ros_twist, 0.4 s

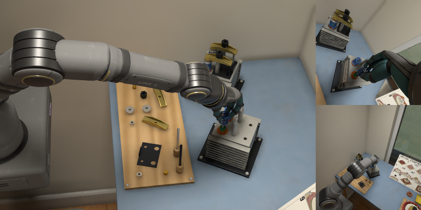R 602 -9 157, 0 0 -100, 92 40 0, 16, tips 12 25 105, 20 54 105, 5 54 106. Base. Camera 355 -720 1071, 8 64 -77, 99 -12 0

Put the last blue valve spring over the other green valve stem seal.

twist: {linear: {x: -0.001, y: 0.002, z: -0.062}, angular: {x: 0.00, y: 0.00, z: 0.00}}
gripper: {position: 0.002}
thumb: {thumb_x: 0.000, thumb_y: 0.000, thumb_z: 0.000}
index: {index_x: 0.000, index_y: 0.000, index_z: 0.000}
middle: {middle_x: 0.000, middle_y: 0.000, middle_z: 0.000}
cmd_vel: {linear: {x: 0.000, y: 0.000}, angular: {z: 0.000}}
